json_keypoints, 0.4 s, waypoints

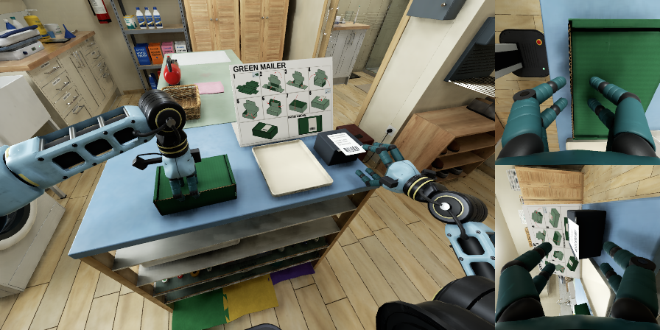R 439 -483 970, 97 1 -25, -25 0 -97, 71, tips 18 -44 131, 19 44 131, -19 44 131, -19 -44 131. L 472 50 962, 1 1 -100, 100 1 1, 32, tips 19 24 131, 19 -24 131, -19 -23 131, -19 24 131. Base. Camera 129 -22 1349, 70 -18 -69, -25 -97 0
{"right": {"points": [322.5, -483.6, 999.9, 450.1, -483.0, 1013.9, 427.2, -482.8, 925.6], "thumb": [18.4, -43.6, 130.7], "index": [18.6, 43.8, 131.0], "middle": [-18.6, 43.8, 131.4], "ring": [-18.6, -43.6, 131.1]}, "left": {"points": [471.1, 49.8, 1081.9, 498.0, 50.7, 962.1, 445.8, 50.3, 961.8], "thumb": [18.5, 24.5, 131.1], "index": [18.6, -23.9, 131.2], "middle": [-18.6, -23.4, 131.0], "ring": [-18.6, 23.9, 130.9]}, "base": [0.0, 0.0, 0.000]}

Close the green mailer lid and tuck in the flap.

{"right": {"points": [334.5, -482.0, 995.1, 460.5, -481.2, 1002.5, 440.6, -481.6, 926.7], "thumb": [18.4, -34.1, 130.7], "index": [18.6, 35.3, 131.0], "middle": [-18.6, 36.3, 131.4], "ring": [-18.6, -35.1, 131.1]}, "left": {"points": [474.0, 49.2, 1095.4, 496.6, 50.4, 975.4, 451.7, 50.0, 975.4], "thumb": [18.5, 21.0, 131.6], "index": [18.6, -18.9, 131.2], "middle": [-18.6, -18.4, 131.0], "ring": [-18.6, 21.4, 131.4]}, "base": [0.0, 0.1, 0.000]}
